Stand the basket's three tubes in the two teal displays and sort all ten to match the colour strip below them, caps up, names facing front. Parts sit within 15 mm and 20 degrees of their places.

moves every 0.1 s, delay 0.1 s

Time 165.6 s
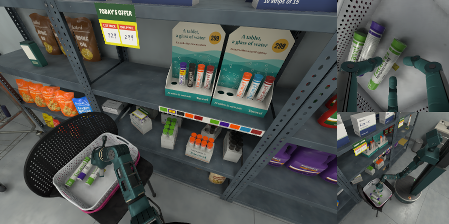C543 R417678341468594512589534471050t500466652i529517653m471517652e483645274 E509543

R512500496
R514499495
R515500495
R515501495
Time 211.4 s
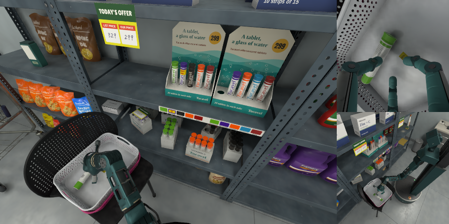C543 R410677334468594512589535470050t500467653i529517653m471517652e481646270 E509543

R488504504
R494507502
R500507500
R507504498
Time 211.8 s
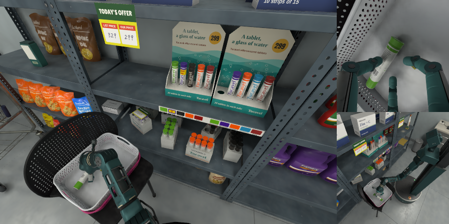C543 R406678336468594512589534470050t500467653i529517653m471517652e479645271 E509543

R513500496
R516500495
R515500495t500500499
R515501495t500501499
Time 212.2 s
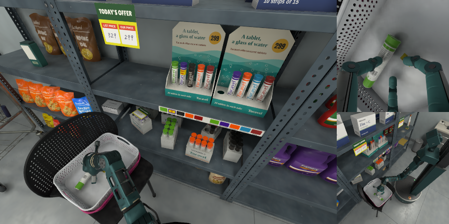C543 R411679334468594512589535470050t500466653i529517653m471517652e482647269 E509543

R514502495
R510498497
R504492499
R496492501
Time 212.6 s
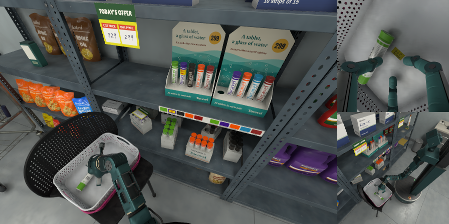C543 R417678332468594512589535471050t500467652i529517653m471517652e485648267 E509543

R489494504
R487499504
R488504504
R494507502
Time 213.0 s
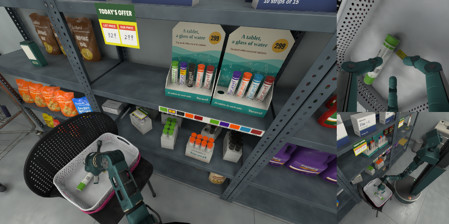C543 R413677333468594512589534470050t500467652i529517653m471517652e483647269 E509543

R500508500
R507505498
R513500496
R516499495t500500501
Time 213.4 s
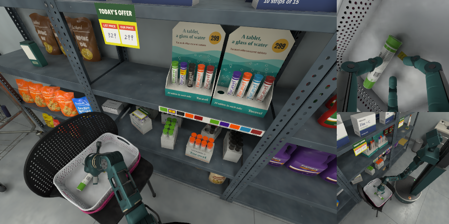C543 R413679334468594512589535470050t500467652i529517653m471517652e483647268 E509543

R516500495
R515502495
R514502495
R509501497
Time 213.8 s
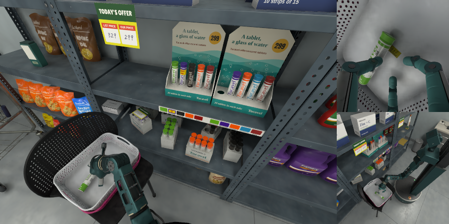C543 R420679331468594512589535470050t500467653i529517653m471517652e488650264 E509543

R503500499
R501496500
R500492501
R497492505499500498500
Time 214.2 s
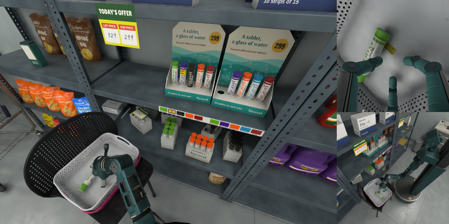C543 R422678330468594512589534470050t500467653i529517653m471517652e488650264 E509543

R493494509498500495500
R490495512498500493500
R490496513498500493500
R491496512498500494500
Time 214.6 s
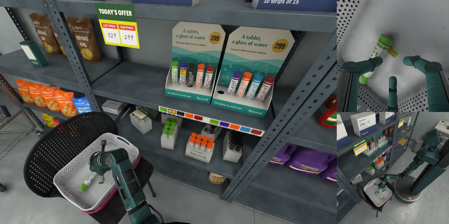C543 R419676334475596510591527470050t500467653i529517653m471517652e482646272 E509543

R493497510499500496500
R496498506499500498500
R499499501500500499500
hold
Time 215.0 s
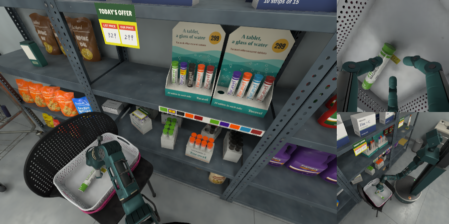C543 R417675338480598508593521469050t500467653i529517653m471517652e479643276 E509543

R500500499500500500500
R499500500
R493499502501501502500
R487497503501501504500
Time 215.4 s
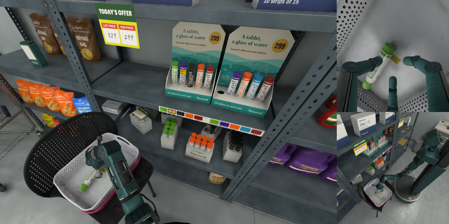C543 R416675338480598508593522469050t500467653i529517653m471517652e479643276 E509543

R484496504501501505500
R483495504502501505500
R482495504502501505500
R483496504502501505500
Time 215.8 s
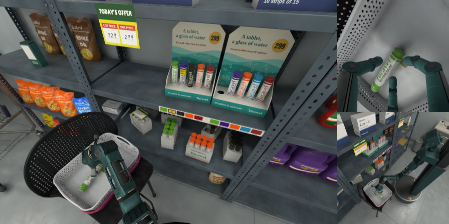C543 R410673339474596510591528468050t500467653i529517653m471517652e477642276 E509543

R486499503501501505500
R490504502501501504500
R495507501
R501508499
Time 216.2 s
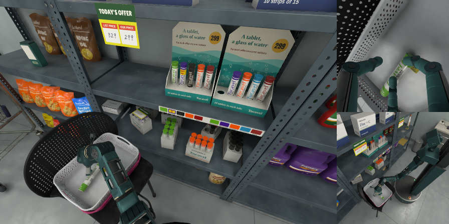C543 R403673341468594513588535467050t500467653i529517653m471517652e476642276 E509543

R506504498
R511502496
R514502495
R514503494
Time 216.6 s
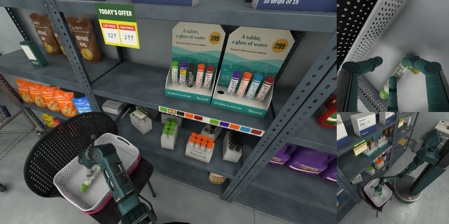C543 R406674340467594513588535468048t500467653i527516652m472516652e478644275 E509543

R513504495i503502501
R513505495
hold
R503503498i504502501
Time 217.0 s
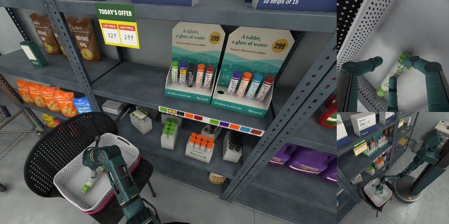C543 R411674339467594514588535468048t500467653i527516652m472516652e480645273 E509543

R501499499
R502495499499500499500i504502502
R506497500498500496500
R510501500497500493500i499500500
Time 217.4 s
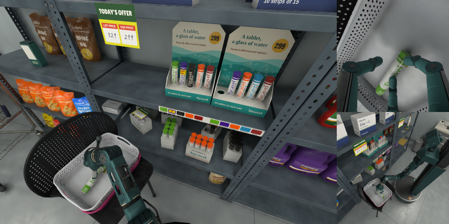C543 R412673338468594513588534467051t500467653i530517653m472516652e481645272 E509543

R511504499497500491500i498499499
R509504499497500492500
R505503499
hold
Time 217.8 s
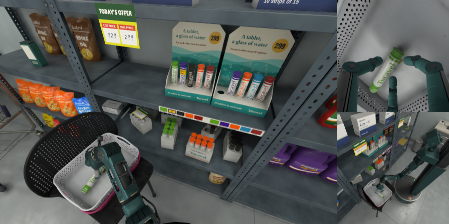C543 R416675337479597509591523466050t500467653i530517653m472516652e479644274 E509543

R501500500500500499500
hold
hold
hold
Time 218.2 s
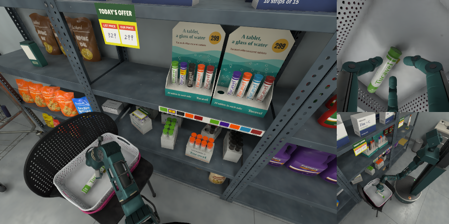C543 R417675337481598508592521466050t500467653i529517652m472516652e479644275 E509543

hold
hold
R498507500
R497513501500501500500
R497516501
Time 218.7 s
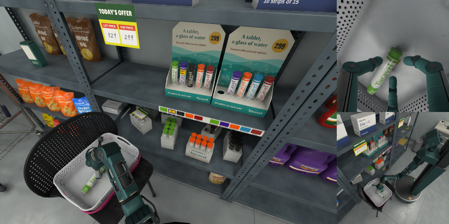C543 R416678337481598508591521466050t500467653i529517652m472516652e479644274 E509543

R498514501
R499508500
hold
R500501500
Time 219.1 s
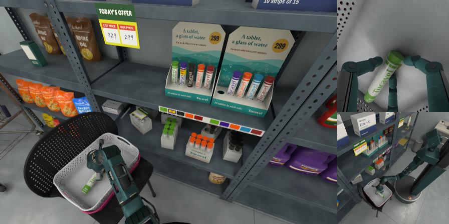C543 R416682338481598508591521465050t500467653i529517652m472516652e479644274 E509543

hold
R500500500t500510499i492495500m508496500
Rt500511501m500500501
Rt500511501i493496500m507496500
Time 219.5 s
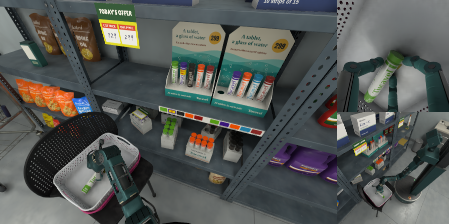C543 R416682338481598508591521465042t500471653i526515653m474515653e479644274 E509543

Rt500510500i491495499m508495499
Rt500510500m508495499
Rt500512499i489494497m509495499
Rt500513498i488493495m510494497
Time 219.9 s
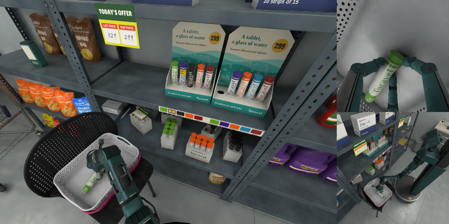C543 R416681338480598509591521465038t500473657i523513654m476514654e479644274 E509543

Ri487492494m512493495
Rm512493495
hold
hold
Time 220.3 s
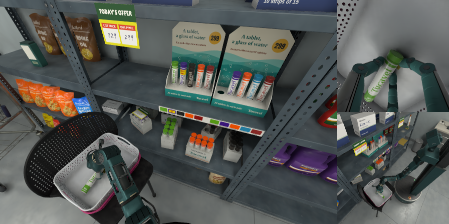C543 R416681338480598509591521465033t500471658i520512652m481511653e479644274 E509543

R501498500
R501492500
R501480500
R502469499
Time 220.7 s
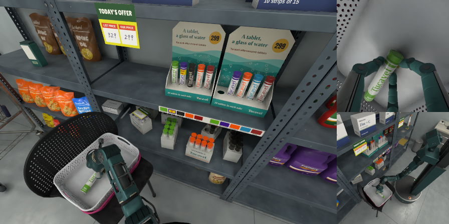C543 R416677338481598508591521465032t500471658i520511652m481511653e479644274 E509543

R504461498
R504459498
R504465499
R502475499
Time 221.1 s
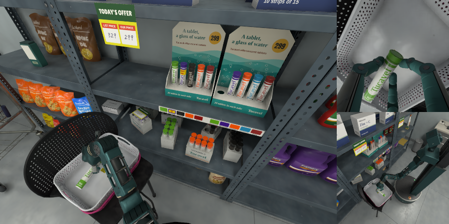C543 R418661337481598509591521465032t500471658i520511652m481511653e477642278 E509543

R501487499
R500495500
hold
R500500500
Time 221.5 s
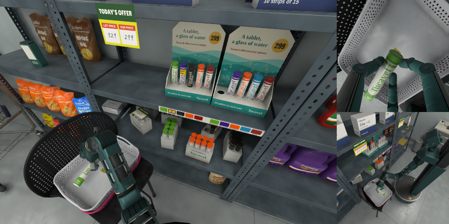C543 R418658337481598509591521465032t500471658i520511652m481511653e476641279 E509543

hold
hold
hold
R500501500
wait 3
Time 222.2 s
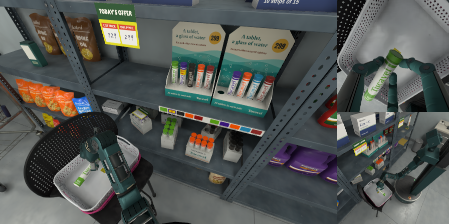C543 R418658337481598508591521465032t500471658i520511652m481511653e476641279 E509543

R507491506503501502500
R515483514506502504500
R524475521510502505500
R530469525513502506500
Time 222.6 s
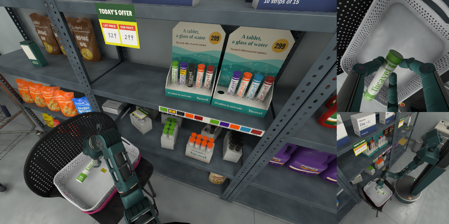C543 R422654341477596515590527465032t500471658i519511652m481511653e478641280 E509543

R532466525514503506500
R533466524515503505500
R535466523516503504500
R536465522517504503500
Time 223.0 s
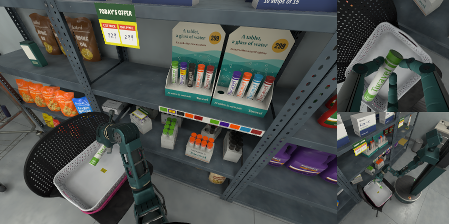C543 R438637354470587540585543470032t500471658i519511652m481511653e486642282 E509543

R536464519517504502500
R536464517517504502500
R537465516517505501500
R538466514517506500500
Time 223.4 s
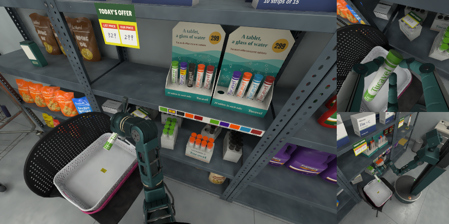C543 R452623361471575560583551476032t500471658i519511652m481511653e491642284 E509543

R539465512518506499500
R540465510518506498500
R540466508517507497500
R540467507517508496500
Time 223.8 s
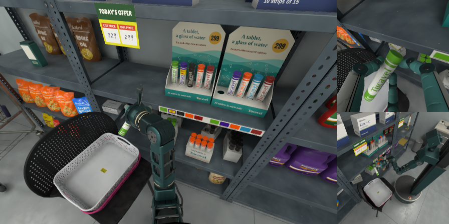C543 R469607367478557579582555483032t500471658i519511652m481511653e498642285 E509543

R540468505517508495500
R540470503516508494500
R541470501516509493500
R541472500515510492500
